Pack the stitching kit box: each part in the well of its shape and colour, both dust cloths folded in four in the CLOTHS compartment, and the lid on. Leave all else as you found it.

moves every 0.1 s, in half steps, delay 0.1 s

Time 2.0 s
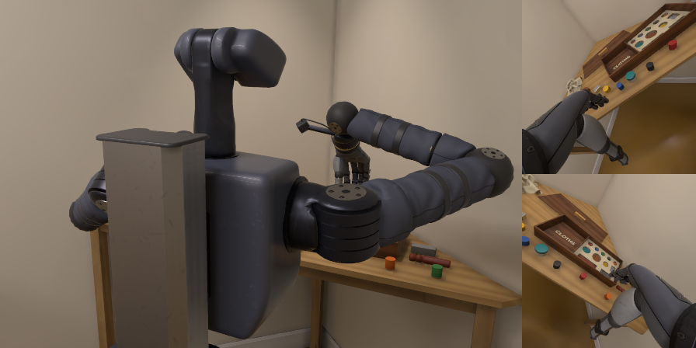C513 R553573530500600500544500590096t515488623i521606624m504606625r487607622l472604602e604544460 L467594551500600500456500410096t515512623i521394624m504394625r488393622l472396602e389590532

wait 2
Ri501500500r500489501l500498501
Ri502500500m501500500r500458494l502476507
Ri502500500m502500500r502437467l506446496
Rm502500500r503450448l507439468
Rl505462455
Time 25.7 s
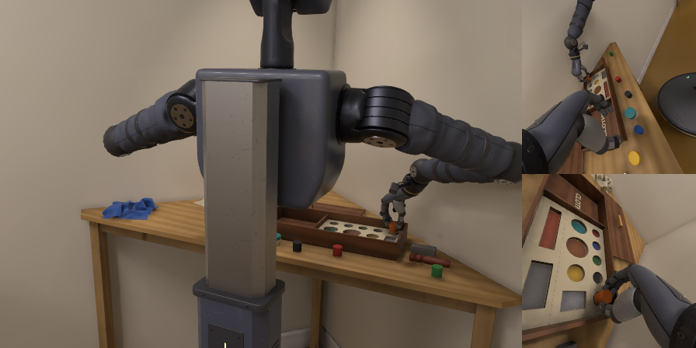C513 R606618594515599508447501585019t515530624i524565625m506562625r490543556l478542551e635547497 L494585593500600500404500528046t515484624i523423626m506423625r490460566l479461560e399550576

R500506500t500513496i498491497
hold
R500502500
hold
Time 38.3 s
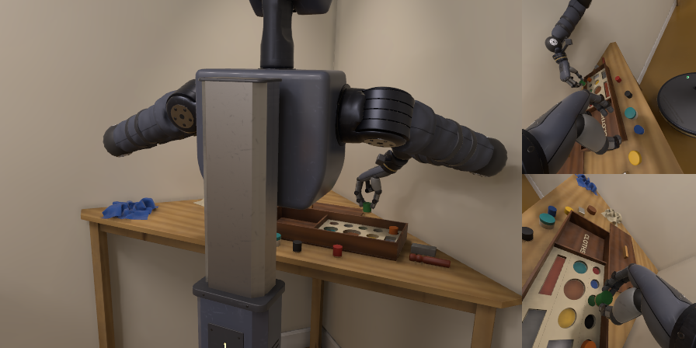C513 R586605603500600500429500571019t515527624i524562625m506561625r490543556l478542551e630547512 L494585593500600500404500528046t515484624i523423626m506423625r490460566l479461560e399550576

R496538509500498500500e488510513
R498536503
R500524500
R500514500
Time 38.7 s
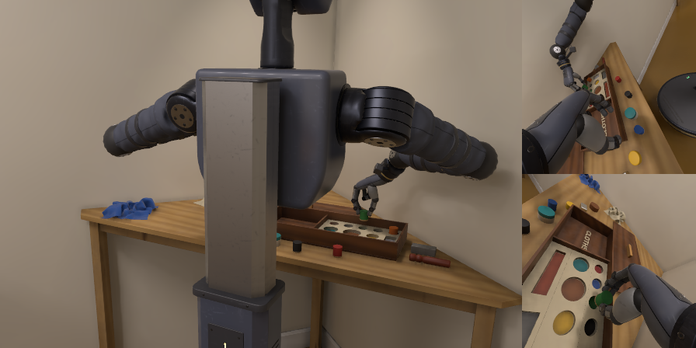C513 R584612605499600500428499569019t515527624i524562625m506561625r490543556l478542551e627550516 L494585593500600500404500528046t515484624i523423626m506423625r490460566l479461560e399550576

R500504500
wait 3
R500500500
R500502500
R500506500
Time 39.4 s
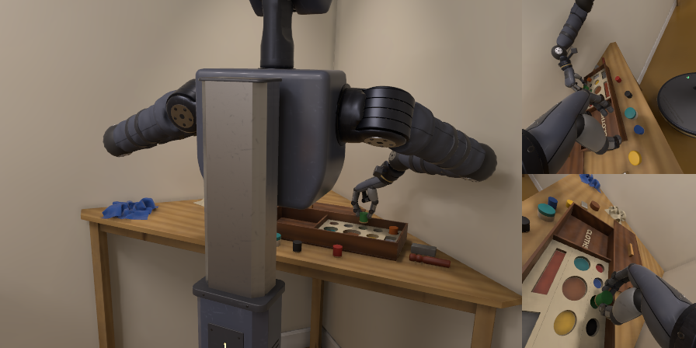C513 R585613605499600500428499570019t515527624i524562625m506561625r490543556l478542551e626551516 L494585593500600500404500528046t515484624i523423626m506423625r490460566l479461560e399550576

R500508500
R500508500
R498510499
R498512499
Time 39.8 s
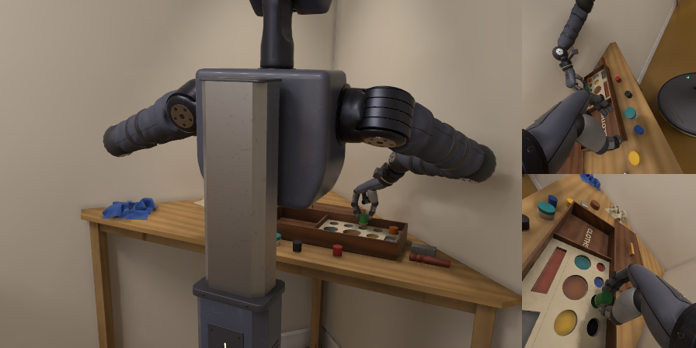C513 R585615605499600500428499570019t515527624i524562625m506561625r490543556l478542551e626552516 L494585593500600500404500528046t515484624i523423626m506423625r490460566l479461560e399550576

R500512500
R500510500
R500510500
R501510498
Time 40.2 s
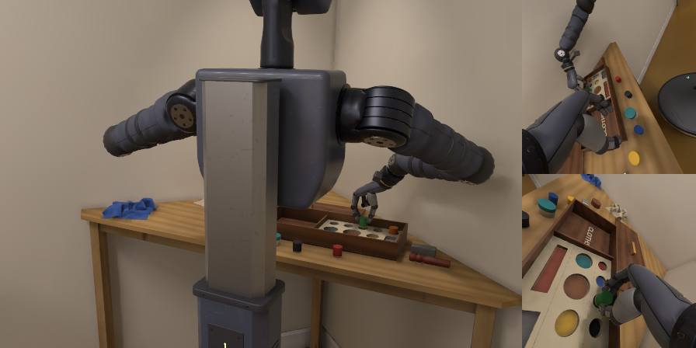C513 R584618605499600500428499570019t515527624i524562625m506561625r490543556l478542551e625553516 L494585593500600500404500528046t515484624i523423626m506423625r490460566l479461560e399550576

R501510498
R500508500
R500508500
R500506500
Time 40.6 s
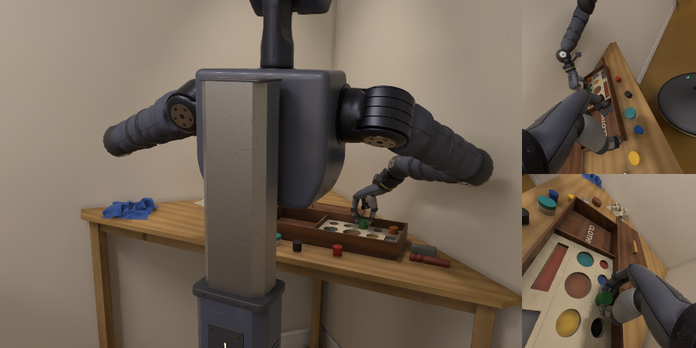C513 R584620605499600500428499570019t515527624i524562625m506561625r490543556l478542551e625554516 L494585593500600500404500528046t515484624i523423626m506423625r490460566l479461560e399550576

R500504500
hold
hold
hold
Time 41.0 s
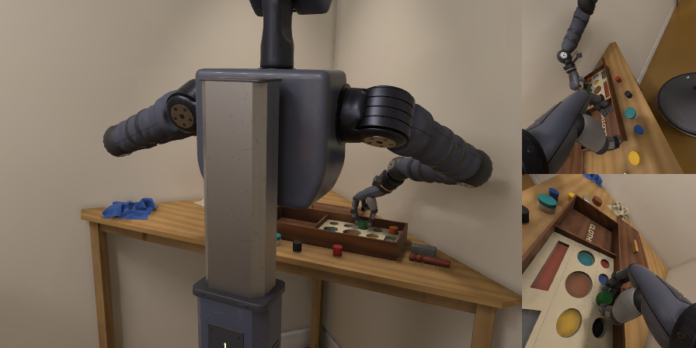C513 R584621605499600500428499570019t515527624i524562625m506561625r490543556l478542551e624555516 L494585593500600500404500528046t515484624i523423626m506423625r490460566l479461560e399550576

Rt501507499i499496499m500497499
Rt500501500i500499500m500499500
Rt500499500i500502500m500502500
Rt500498500i500503500m500503500
Rt500497500i500504500m500504500
